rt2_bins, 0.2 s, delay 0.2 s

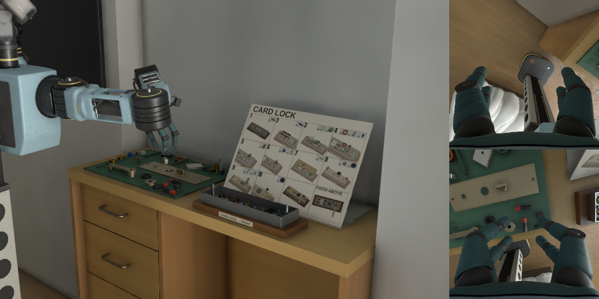R 353 -326 151, 23 -8 -97, -35 -94 0, 40, tips 19 -28 131, 19 28 131, -19 28 131, -19 -28 131. L 299 301 257, 0 0 -100, 39 -92 0, 112, tips 19 66 131, 19 -66 131, -19 -66 131, -19 66 131. Base. Camera -967 -1399 613, 81 52 -27, 54 -84 0

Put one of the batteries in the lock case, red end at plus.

0 131 126 103 128 128 131 192 128 130 128 128 130 128 128 130 128 128 126 128 128 128 128 128 128 128 0 128 128 128 128 128 128 128 128 128 128 128 128 128 128 128
